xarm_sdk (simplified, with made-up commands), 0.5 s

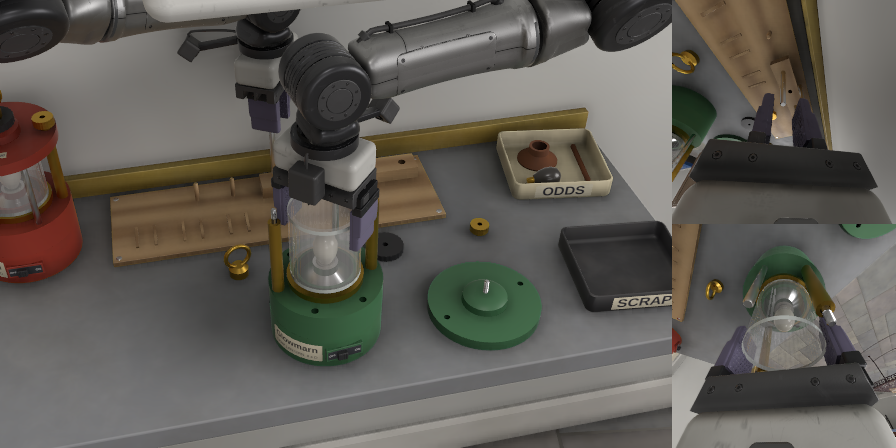R 166 -1 159, -1 1 -100, -66 -75 0, 79. L 431 19 126, 0 0 -100, 87 -50 0, 26. Base. Camera -558 140 786, 74 -16 -65, -21 -98 0
right.set_servo_cartesian([166.2, -0.5, 158.8, -179.8, 0.7, -41.0])
right.set_gripper_position(714)
left.set_servo_cartesian([430.7, 19.2, 125.6, 179.7, 0.1, 60.3])
left.set_gripper_position(233)
base.move(0.0, 0.0, 0.0)

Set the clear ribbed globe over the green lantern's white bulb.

right.set_servo_cartesian([166.2, -0.5, 153.8, -179.8, 0.7, -41.0])
right.set_gripper_position(849)
left.set_servo_cartesian([430.8, 19.1, 125.7, 179.7, 0.1, 60.3])
